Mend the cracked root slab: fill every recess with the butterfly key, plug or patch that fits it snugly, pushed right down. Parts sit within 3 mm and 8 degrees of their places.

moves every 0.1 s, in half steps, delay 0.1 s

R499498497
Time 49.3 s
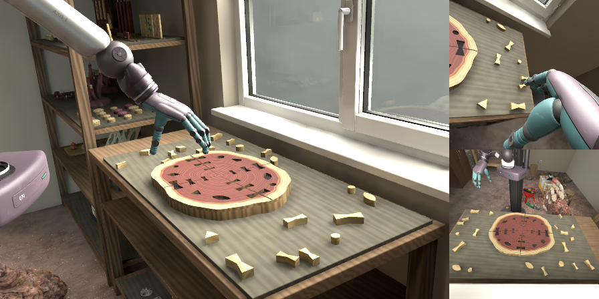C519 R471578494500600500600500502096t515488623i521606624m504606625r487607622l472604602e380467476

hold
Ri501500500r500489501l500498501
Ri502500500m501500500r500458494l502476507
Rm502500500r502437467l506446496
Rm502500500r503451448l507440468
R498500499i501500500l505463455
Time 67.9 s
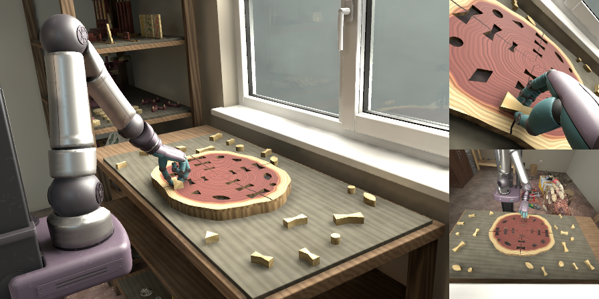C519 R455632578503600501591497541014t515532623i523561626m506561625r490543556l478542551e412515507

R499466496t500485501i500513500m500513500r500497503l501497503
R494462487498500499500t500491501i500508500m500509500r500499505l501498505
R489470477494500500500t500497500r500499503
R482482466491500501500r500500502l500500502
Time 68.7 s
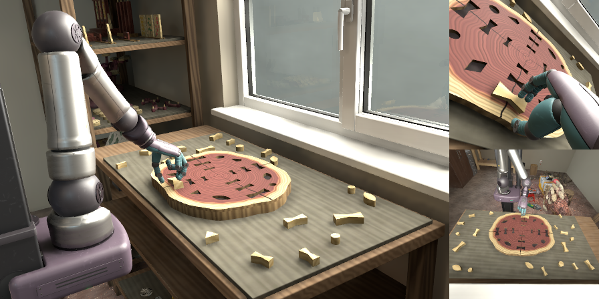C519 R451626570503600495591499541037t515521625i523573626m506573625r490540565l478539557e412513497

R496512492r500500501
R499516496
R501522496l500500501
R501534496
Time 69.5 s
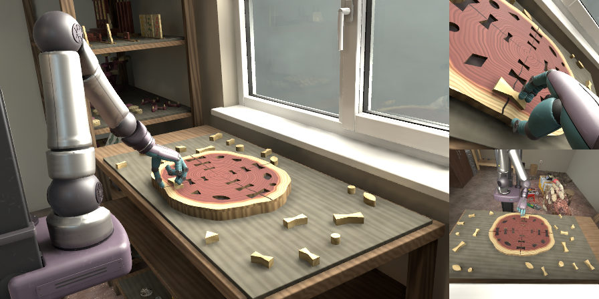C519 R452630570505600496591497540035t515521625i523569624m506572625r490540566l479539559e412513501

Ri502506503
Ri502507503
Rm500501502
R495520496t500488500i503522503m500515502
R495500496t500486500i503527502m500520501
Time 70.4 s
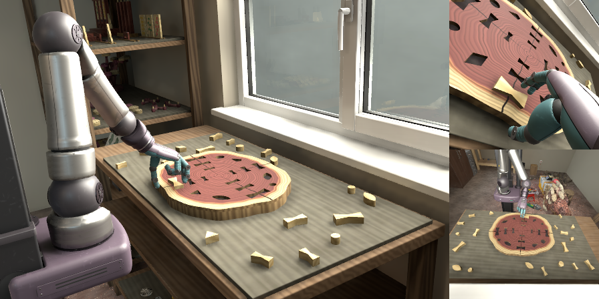C519 R452628570504600494592499540074t515507625i526599625m506593626r490540566l479539559e412513499

R576486470501522503500i497488501
R601492461502530501500i498492500m500497499
R615496450502534501500
R622498444502538501500
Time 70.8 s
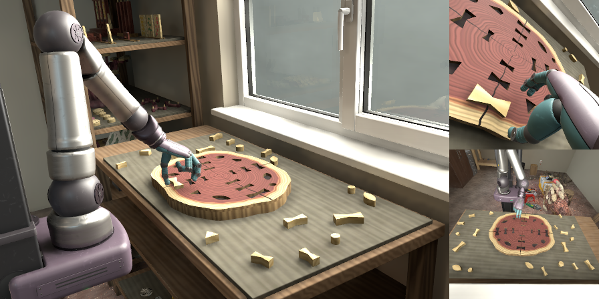C519 R462626566502600494595500530066t515507625i524588626m506587626r490540566l479539559e413513498

R624498438503538499500
R621500433503540499500
R620500426503540499500
R615500422503542499500
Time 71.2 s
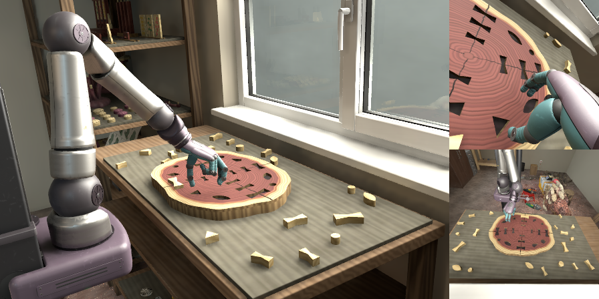C519 R485626555500600495600500506065t515507625i523587625m506587625r490540566l479539559e418514503

R612498417503542499500
R607500413503544499500
R604498405501544498500
R599500401501544498500
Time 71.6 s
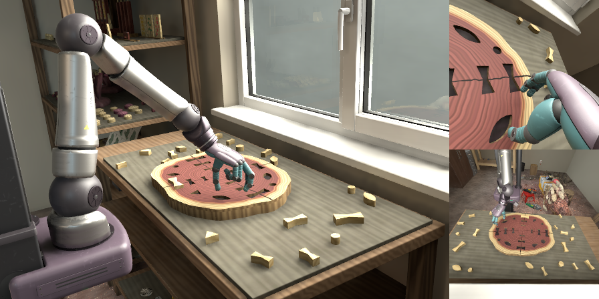C519 R501626544499600496599500485065t515507625i523587625m506587625r490540566l479539559e422515507

R592498397501544498500
R587500393503544499500
R582498389503544499500
R578498383503544499500
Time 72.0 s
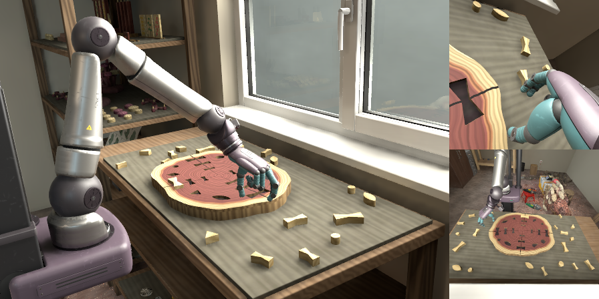C519 R519626526498600497591500458065t515507625i523587625m506587625r490540566l479539559e431518511

R571498379501542498500
R563500376501542498500
R556500373501542498500
R552500372501542498500
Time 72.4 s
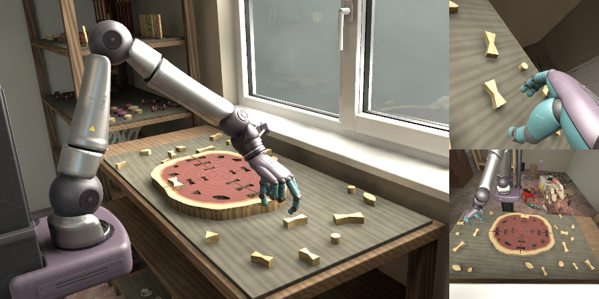C519 R529626510498600499580500440065t515507625i523587625m506587625r490540566l479539559e437520512

R544500371501542498500
R538504375501540498500
R529510389501534498500
R523516406501528498500
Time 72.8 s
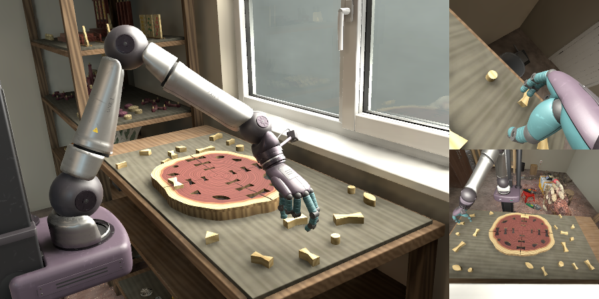C519 R537626489499600500564500423065t515507625i523587625m506587625r490540566l479539559e446523512

R515522429501520498500
R509526452501514498500
R504526472
R501522485
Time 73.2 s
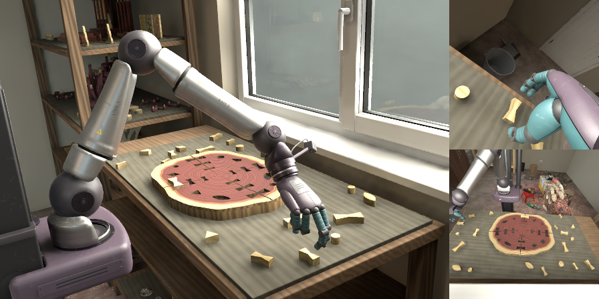C519 R541630476500600500552501415065t515507625i523587625m506587625r490540566l479539559e454527511

R500514494
R499508497
hold
hold
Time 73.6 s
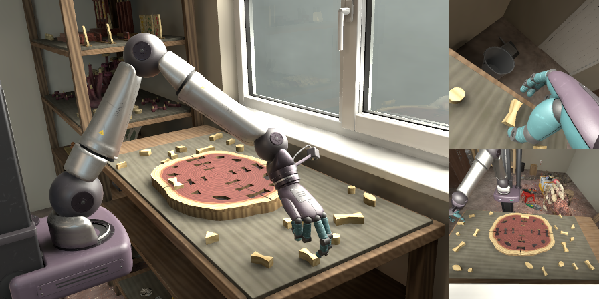C519 R541633475500600500552500414065t515507625i523587625m506587625r490540566l479539559e455528511

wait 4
R496500499
hold
hold
R498498499
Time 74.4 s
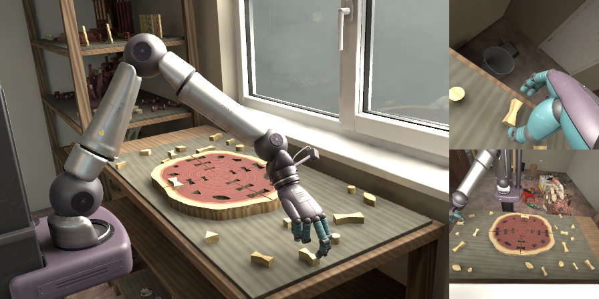C519 R541633475500600500552500414065t515507625i523587625m506587625r490540566l479539559e455528511

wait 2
R498510499t500504500i500495500m500495500
R498520499
R496530499t500504500i500495500m500495500
R498530499t500504500i500495500m500495500
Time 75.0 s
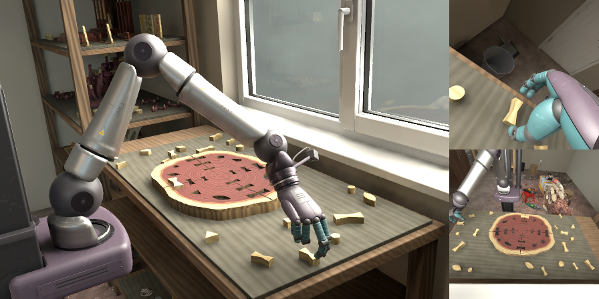C519 R541635475500600500552500414057t515510625i523582625m506582625r490540566l479539559e456529512

R498526499t500504500i500495500m500495500
R498518499t500504500i500495500m500495500
Rt500504500i500495500m500496500
R498504499t500504500i500495500m500496500
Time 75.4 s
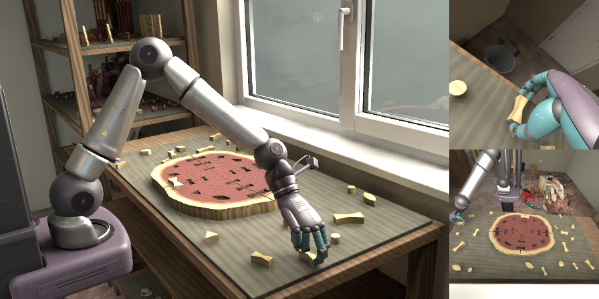C519 R541639475500600500552500414048t515514625i523577625m506577625r490540566l479539559e458530513

Rt500499500i501500500m500496500
Rt500505500i500498500m500499500
Rt501514498i499494499m500496499r500500497l500501498
Rt501522496i499490498m500493498l501500497
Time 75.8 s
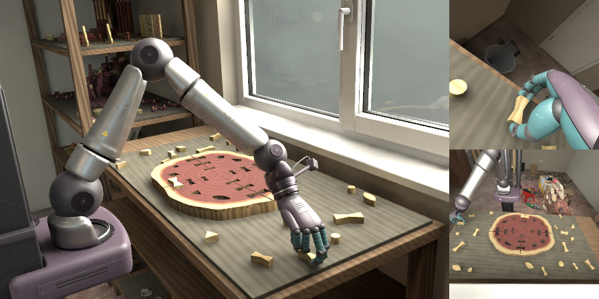C519 R541639475500600500552500414046t515514625i524575626m506574625r490540566l479539559e458531514

Rt501522495i499490498m500491497r500500497l501500497
Rt502523495i499487497m500489497r500500497l501501498
Rr500500497l501500498
Rr500500497l500500498
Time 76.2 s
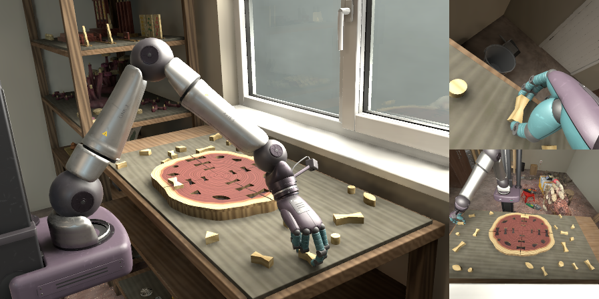C519 R541639475500600500552500414042t515517624i524574625m507574625r490540562l479540556e458531514

R498486499i499488498m499489497r500500497l500500498
R498462499
R499438504r500501497l500501498
R498422512500496500500
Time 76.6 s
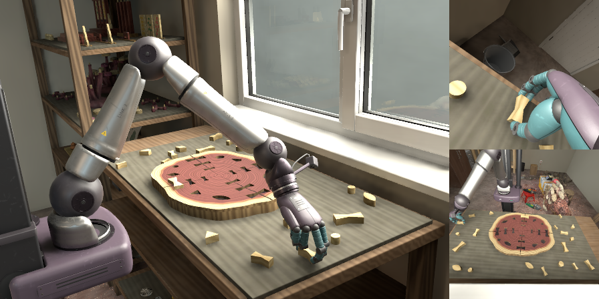C519 R541636475500600500552500414042t515517624i524574625m506574625r490540559l479540553e457530513

R497426527500490500500
R496440547500482500500r499501499l500501499
R494462570500472500500
R491480592500462500500
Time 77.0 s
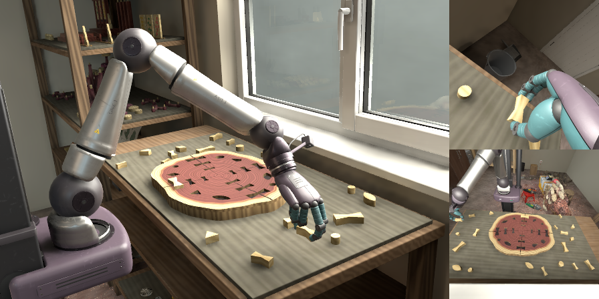C519 R540625480500600500557500418042t515517624i524574625m506574625r490541557l478541552e450525510

R486492605500456500500r500502499
R483498613500454500500
R481498614500452500500
R477498613500452500500
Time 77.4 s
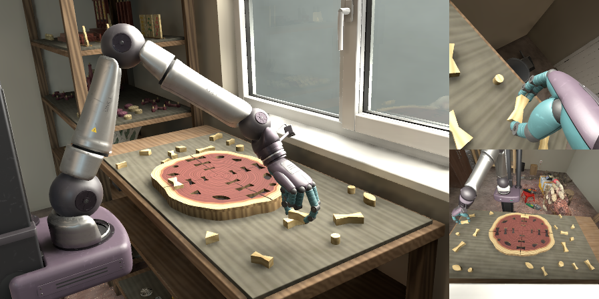C519 R538624499500600500577500436042t515517624i524574625m506574625r490543556l478542551e442521511

R475498612502452501500e471488492
R472500609502452501500e474488489
R470500608502452501500e478490490
R467500605501452498500e479490493
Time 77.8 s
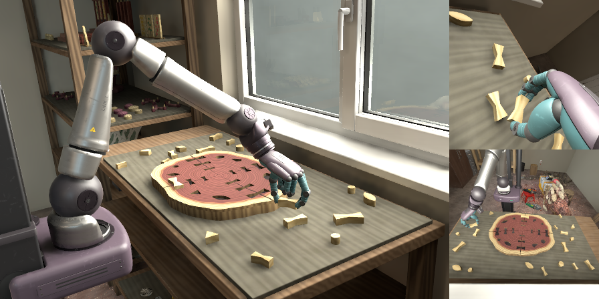C519 R534624515500600500590500456042t515517624i524574625m506574625r490543556l478542551e438520510

R463498604501452498500e481492493
R462498601501452498500
R459498598502452501500
R457500597502452501500
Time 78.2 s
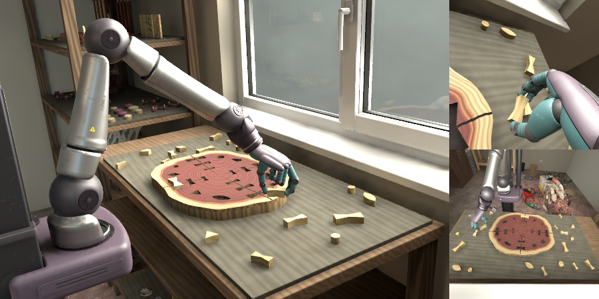C519 R528624532500600500598500482042t515517624i524574625m506574625r490543556l478542551e435518509

R453500596502452501500
R449498595500452500500
R448498594500454500500
R444498591500454500500
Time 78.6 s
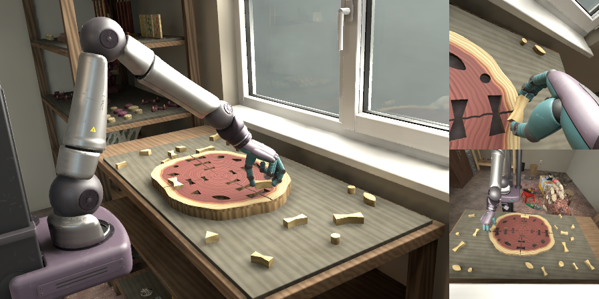C519 R521624548500600500600500509042t515517624i524574625m506574625r490543556l478542551e433517508

R443500590502452501500
R439500587502452501500
R441500583502454501500
R440502579502456501500
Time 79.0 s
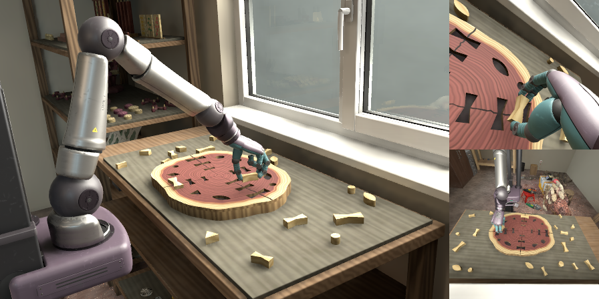C519 R510624565500600500592500538042t515517624i524574625m506574625r490543556l478542551e433517507

R444506569502460501500
R452512557500466500500
R462518542500474500500
R474522527500482500500
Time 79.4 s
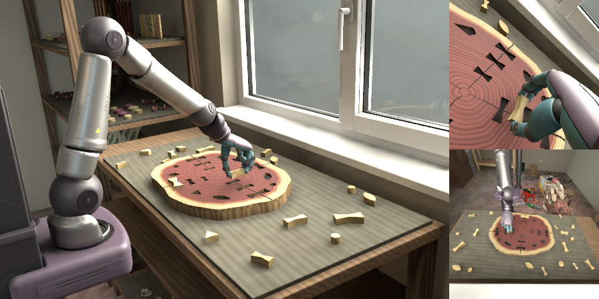C519 R502625574500600500584500555042t515517624i524574625m506574625r490543556l478542551e434517506

R485522514
R492516506
R497510501
hold
